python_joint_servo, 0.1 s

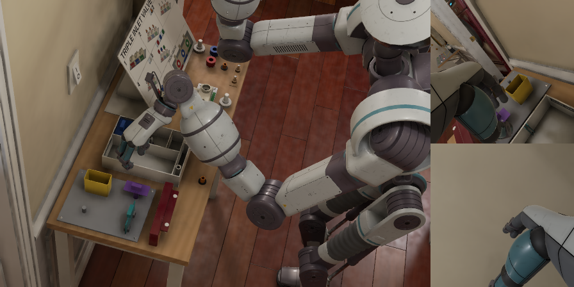R joints 74 14 -13 127 13 -89 102, 720 -101 659, 69 72 -9, 72 -69 7, 119, tips 21 -14 152, 30 130 154, 6 130 155. L joints 46 -4 -23 106 -39 -116 56, 705 106 123, 7 7 -99, -56 -82 -10, 39, tips 21 -28 153, 34 -87 154, 9 -87 155. Torso joints 510. Camera 574 1358 1775, -5 -63 -78, -99 -8 12
right.servo_j([1.288, 0.246, -0.225, 2.222, 0.227, -1.546, 1.780])
right.gripper.move(0.119)
right.move_thumb(0.021, -0.014, 0.152)
right.move_index(0.030, 0.130, 0.154)
right.move_middle(0.006, 0.130, 0.155)
left.servo_j([0.807, -0.063, -0.393, 1.848, -0.672, -2.016, 0.973])
left.gripper.move(0.039)
left.move_thumb(0.021, -0.028, 0.153)
left.move_index(0.034, -0.087, 0.154)
left.move_middle(0.009, -0.087, 0.155)
torso.move(0.510)

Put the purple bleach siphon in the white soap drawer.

right.servo_j([1.288, 0.245, -0.226, 2.221, 0.226, -1.545, 1.780])
left.servo_j([0.777, -0.182, -0.264, 1.807, -0.928, -2.022, 0.996])
left.gripper.move(0.038)
left.move_thumb(0.021, -0.029, 0.153)
